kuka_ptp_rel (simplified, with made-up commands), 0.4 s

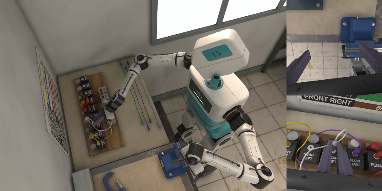R joints 77 38 -87 77 41 -55 63, 726 -276 91, 71 -11 -70, -15 -99 0, 12. L joints 125 61 -102 108 112 -103 48, 399 300 281, 0 0 -100, 0 -100 0, 128. Torso joints 399. Base. Camera 742 540 1576, -22 -48 -85, -89 45 -2

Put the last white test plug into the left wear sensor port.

R: PTP_REL {A1 -0.80, A2 -0.26, A3 -0.07, A4 -0.54, A5 -0.71, A6 0.69, A7 0.40}
R: GRIP(0.0)
